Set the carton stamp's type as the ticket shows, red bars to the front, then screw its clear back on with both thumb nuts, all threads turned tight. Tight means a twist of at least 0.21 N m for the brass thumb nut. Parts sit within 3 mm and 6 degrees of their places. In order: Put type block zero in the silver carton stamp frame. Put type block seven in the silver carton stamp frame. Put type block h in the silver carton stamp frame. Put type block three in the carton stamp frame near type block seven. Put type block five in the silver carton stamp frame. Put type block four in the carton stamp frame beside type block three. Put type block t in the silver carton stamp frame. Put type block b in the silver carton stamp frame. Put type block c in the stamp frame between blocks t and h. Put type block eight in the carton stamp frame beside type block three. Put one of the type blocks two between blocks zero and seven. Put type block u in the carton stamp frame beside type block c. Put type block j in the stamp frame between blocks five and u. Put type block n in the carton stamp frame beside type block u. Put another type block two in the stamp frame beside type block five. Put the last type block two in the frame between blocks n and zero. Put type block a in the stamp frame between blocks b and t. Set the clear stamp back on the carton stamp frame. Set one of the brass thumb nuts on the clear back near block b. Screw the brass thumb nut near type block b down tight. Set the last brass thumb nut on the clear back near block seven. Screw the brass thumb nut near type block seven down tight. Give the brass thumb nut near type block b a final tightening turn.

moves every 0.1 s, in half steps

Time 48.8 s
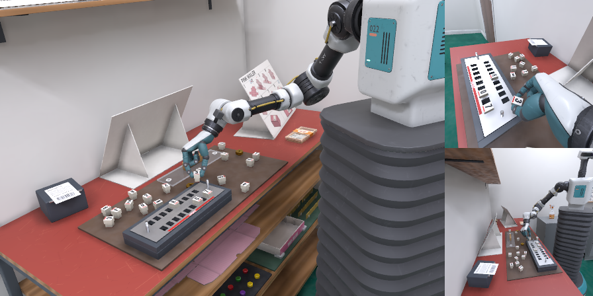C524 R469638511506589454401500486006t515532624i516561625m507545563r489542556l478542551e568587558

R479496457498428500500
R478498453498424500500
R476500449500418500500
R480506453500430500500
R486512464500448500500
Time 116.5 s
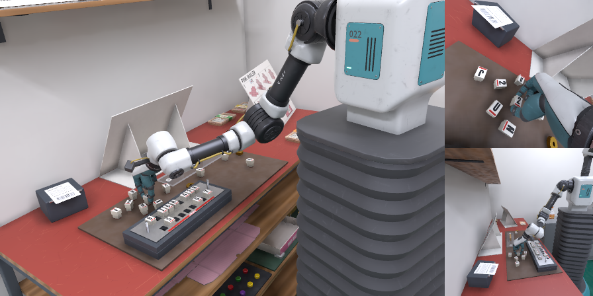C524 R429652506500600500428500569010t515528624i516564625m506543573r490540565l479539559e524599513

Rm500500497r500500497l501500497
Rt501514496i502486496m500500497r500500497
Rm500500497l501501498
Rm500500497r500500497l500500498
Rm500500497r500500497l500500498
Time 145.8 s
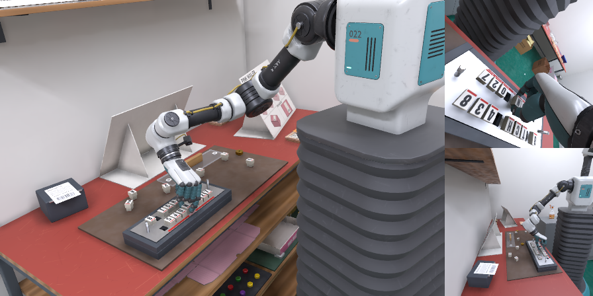C524 R464645477485597479580499440010t515529624i515564626m507545563r490543556l478542551e519585533

R500498498t500498500i500502500
Rt500496500i500504500
Rt500495500i500506500m500500502r500499502l500499501
Rt500494500i500506500m500500504r500498504l500498504
Rt500495500i500506499m499500506l501497504
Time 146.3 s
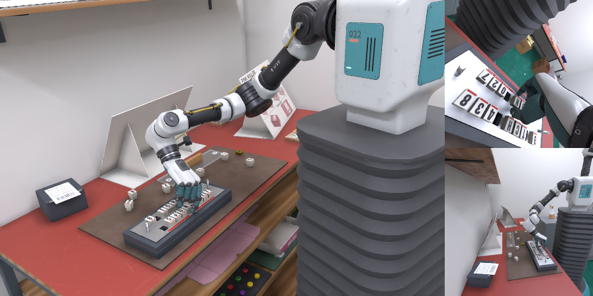C524 R464645476485597479580499440019t515523624i515570626m507544566r490542558l478540553e519585533

Rt501496500m499500506r500499506l501499505
R502490498i500500499m500500506r500499505
R502472500i500498501m500500502r500500504l500500502
R497460510500502500500i500500501m500500502l500500502
R484462532500506500500m500500502r500500502
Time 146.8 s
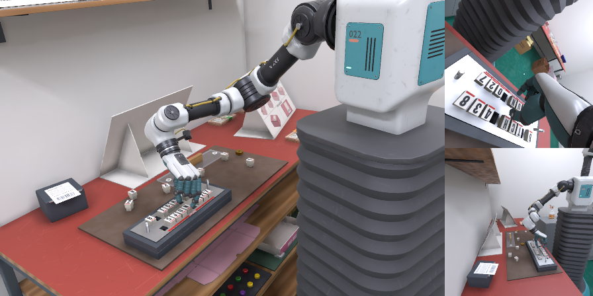C524 R464640478485597479579499439023t516520624i515572626m506544572r490541564l478539558e518582536

R472474561500512500500t500501500l500500502
R458486590500520500500
R450494609500524500500m500500501r500500501
R447500616500524500500
R447504614500524502500
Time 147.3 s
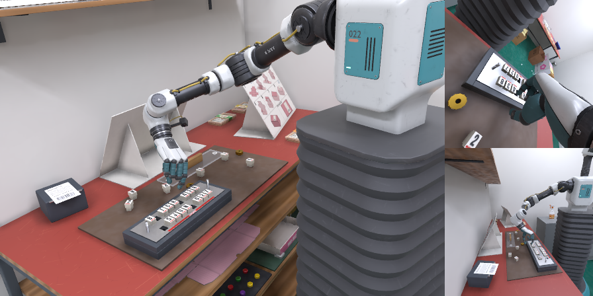C524 R452638504482597482567499426022t516521624i515573626m506544574r490541566l478539559e514564548

R450508609500524502500
R456512595502522502500
R467518568502516500500
R481520542502510500500
R494512519
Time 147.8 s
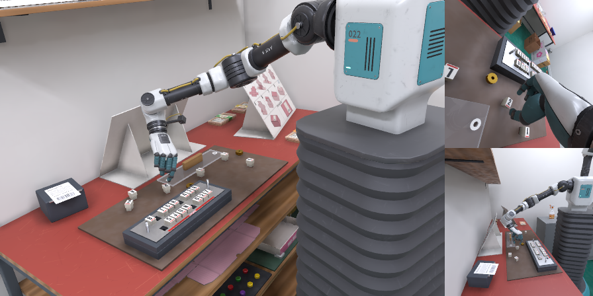C524 R443643523479597485555499417022t516521624i515573626m506544574r490541566l478539559e510565545

hold
R502498498
hold
R502496498
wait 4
R504496499
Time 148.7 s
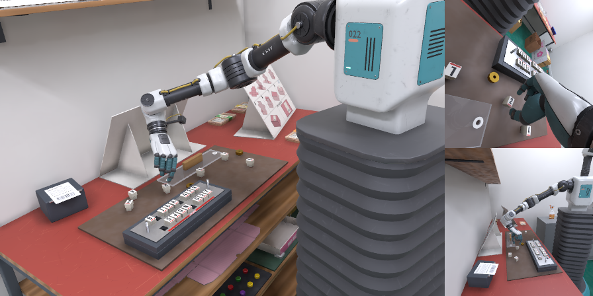C524 R443643524479597485555500417022t516521624i515573626m506544574r490541566l478539559e510565544

hold
hold
R502494496
hold
R502496498
R501508494
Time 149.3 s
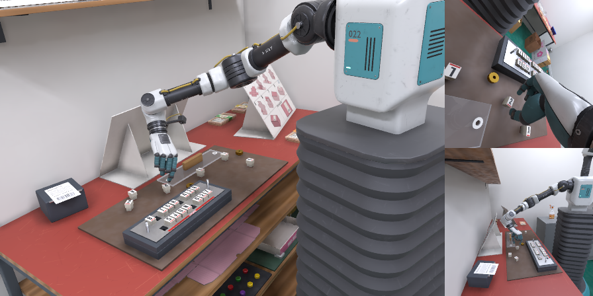C524 R443643524478597485555500417022t516521624i515573626m506544574r490541566l478539559e510565545

R499524490
R500534488
R501534492500498500500t499503501i500496500
R502526496t499510501i500494500
R504514499t500507500i500494500
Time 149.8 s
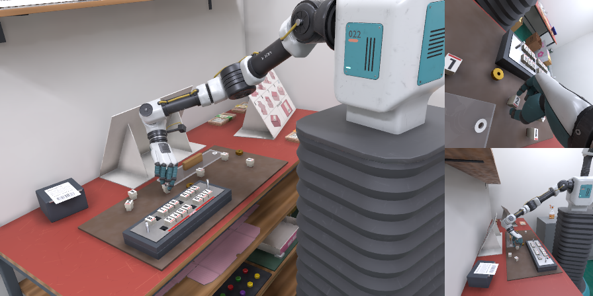C524 R442651522479597485556499417018t515524625i515570626m506544574r490541566l478539559e508572537

R504504499t500506500i500494500
Rt500503499i500496499l501500500
Rt501508498i501492498m500500498r500500498l501500499
Rt501514496i501488496m500500497r500500497l501500497
Rt501515496i502487496m500500497
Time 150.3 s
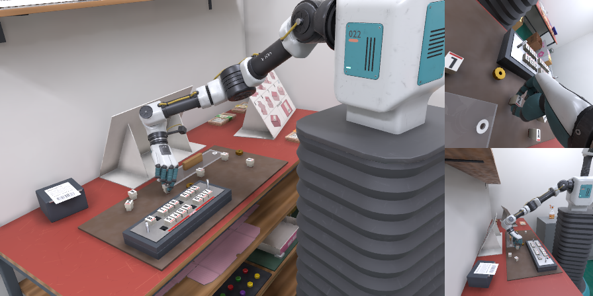C524 R443652522479597485556500417010t515530624i515565625m507544573r490541564l479539558e508573537

Ri502486496m500500497r500500497
Rm500500497r500500497l500500498
Rm500500497l500500498
Rm500500497r500500497l500501498
R502490498
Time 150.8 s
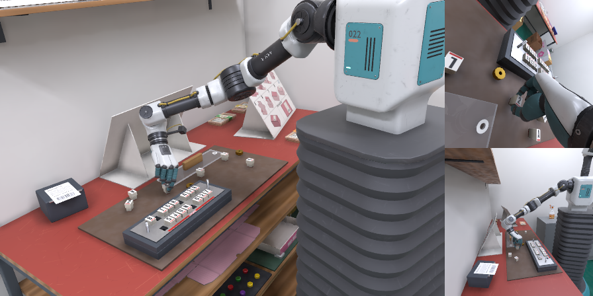C524 R443652522479597485556500417009t515530624i515565625m507544568r491540560l479540554e508573537

R502474498i502487496m500500497r499500497l500501498
R501462492500504500500
R501462478500514500500m500500497r500501498l500501498
R499468458500526500500
R498470437500538500500
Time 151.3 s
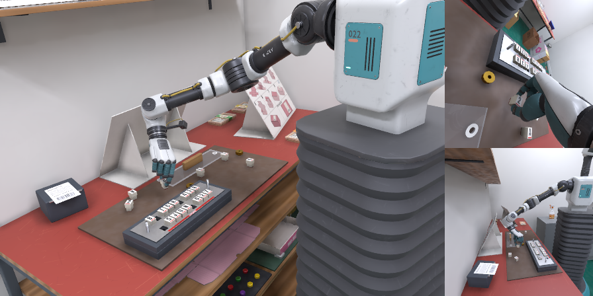C524 R442645518477597488548500412009t515530624i515565625m507544564r490541557l478541552e511567544

R497472425500548500500m500501499r499501499l500501499
R498474419500556500500
R500478421498558500500
R502480434498554500500r500501499
R503482442498550502500
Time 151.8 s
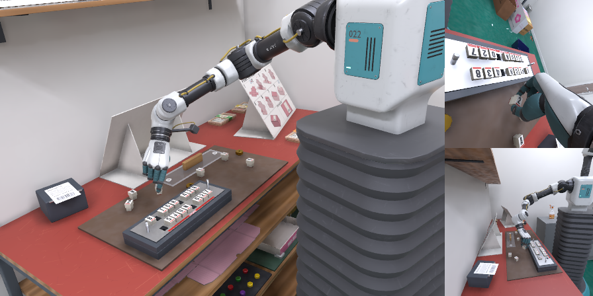C524 R441640500475597499503500400010t515530624i515565625m507545563r490542556l478542551e516559553

R503484448500548502500
R505486448500548502500
R504486450500550502500
R504486452500550502500
R506488452500556502500
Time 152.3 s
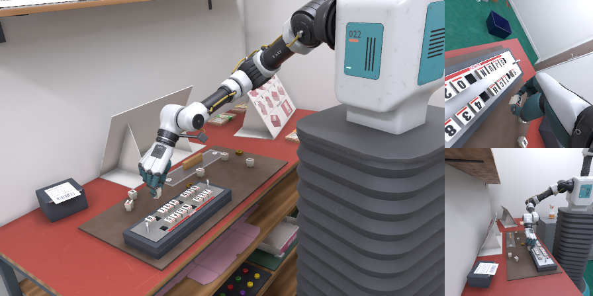C524 R442637488477597509461499408010t515530624i515565625m507545563r490543556l478542551e525571550

R506486450500564502500
R506486448500568500500
R507486446500574500500
R509488447502578500500
R511490445502584500500
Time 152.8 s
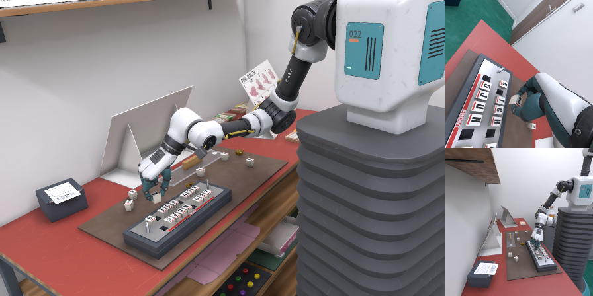C524 R444633476486597520415498447010t515530624i515565625m507545563r490543556l478542551e537600521

R513490443502590498500
R515490443504592499500
R517490446504592499500
R516492450504588499500
R514494455502582498500
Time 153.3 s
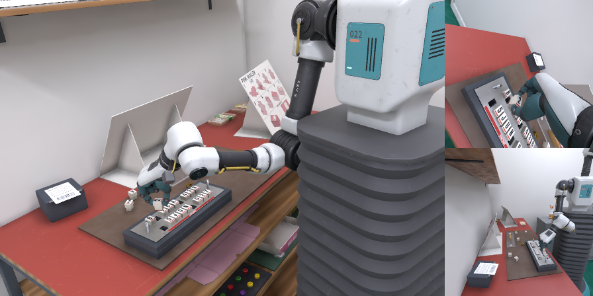C524 R448631462505597525403499524010t515530624i515565625m507545563r490543556l478542551e538607477

R511500463502568498500
R509506475502548500500
R508528485502528500500
R505550495
R504546499
